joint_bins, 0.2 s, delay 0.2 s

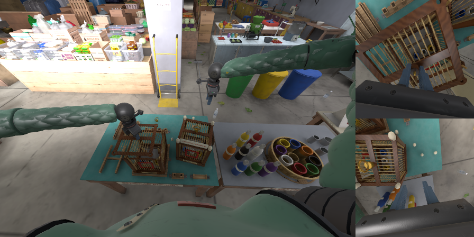R joints 107 51 -124 110 -87 66 -26, 731 -291 1151, 0 0 -100, 99 -15 0, 40. L joints 77 54 -100 130 71 -80 29, 550 189 1074, 0 0 -100, -76 -65 0, 21. Torso joints 923. Base. Head -7 49. Camera 143 -9 1679, 65 -8 -76, -12 -99 0

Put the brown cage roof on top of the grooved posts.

128 128 128 128 128 128 128 94 126 125 128 127 126 128 130 1 128 128 128 128 128 128
